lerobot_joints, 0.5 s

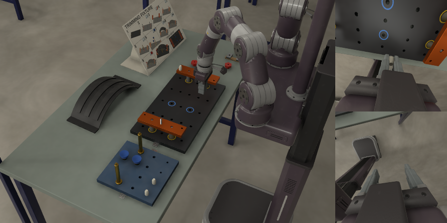R joints 87 -6 26 126 0 33 -86, 76 -444 301, 0 -1 -100, 0 -100 1, 74. L joints -41 32 41 81 -1 26 42, 359 -70 134, 0 1 -100, 1 -100 -1, 15. Torso joints 833. Base. Camera -126 1232 1320, 33 -64 -69, -89 -46 0
{"right_j1.pos": 86.5, "right_j2.pos": -5.7, "right_j3.pos": 26.3, "right_j4.pos": 125.6, "right_j5.pos": 0.1, "right_j6.pos": 33.3, "right_j7.pos": -86.4, "right_grip.pos": 78, "left_j1.pos": -41.0, "left_j2.pos": 31.7, "left_j3.pos": 40.8, "left_j4.pos": 81.4, "left_j5.pos": -0.7, "left_j6.pos": 26.4, "left_j7.pos": 42.0, "left_grip.pos": 16, "t1.pos": 833.0, "forward.pos": 0.0, "left.pos": 0.0, "turn_left.pos": 0.0}

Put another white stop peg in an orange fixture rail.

{"right_j1.pos": 86.6, "right_j2.pos": -5.7, "right_j3.pos": 26.3, "right_j4.pos": 125.6, "right_j5.pos": 0.1, "right_j6.pos": 33.3, "right_j7.pos": -86.5, "right_grip.pos": 78, "left_j1.pos": -51.3, "left_j2.pos": 48.0, "left_j3.pos": 29.2, "left_j4.pos": 62.3, "left_j5.pos": -0.1, "left_j6.pos": 40.4, "left_j7.pos": 51.7, "left_grip.pos": 0, "t1.pos": 833.0, "forward.pos": 0.0, "left.pos": 0.0, "turn_left.pos": 0.0}
